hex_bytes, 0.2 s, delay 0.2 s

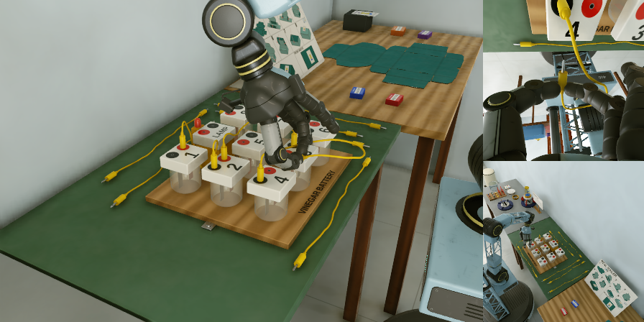R 107 425 758, 46 89 -6, 43 -16 89, 4, tips 0 -16 158, 30 96 176, 0 11 160, -30 99 175. Base. Camera 598, 0 50 87, 100 0 0

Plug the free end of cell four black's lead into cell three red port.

82C7F78507ED7EC815FFF8008008008008008008007E97FA800800800800800800
